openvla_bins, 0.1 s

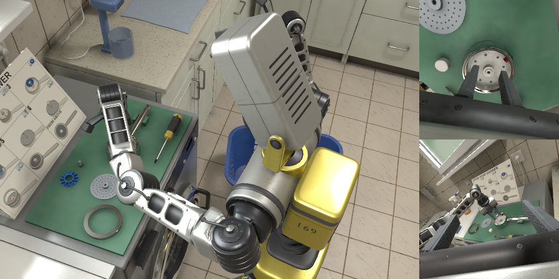R 38 -283 1254, -97 25 -4, -17 -50 85, 110. L -283 6 1357, -6 60 80, -44 -73 52, 35. Base. Camera 1996, 3 -62 -78

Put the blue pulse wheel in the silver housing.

128 128 128 128 128 128 255 121 132 122 135 136 149 159 128 128 128
